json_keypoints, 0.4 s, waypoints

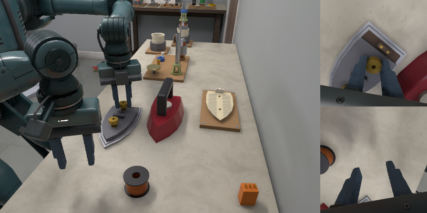R 441 -267 75, 0 0 -100, -93 -37 0, 42. L 441 6 46, 2 0 -100, 89 45 2, 24. Base. Camera 663 -575 401, -16 84 -51, 98 19 0
{"right": {"points": [441.0, -267.2, 195.1, 469.8, -255.3, 75.2, 412.2, -278.1, 75.1]}, "left": {"points": [439.1, 5.5, 166.3, 460.5, 15.5, 46.6, 421.6, -4.1, 46.0]}, "base": [0.0, 0.0, 0.000]}

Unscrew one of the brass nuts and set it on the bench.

{"right": {"points": [440.9, -267.2, 195.4, 469.6, -255.3, 75.4, 412.1, -278.1, 75.3]}, "left": {"points": [439.3, 5.0, 168.8, 448.6, 12.3, 48.9, 433.6, -0.9, 48.6]}}
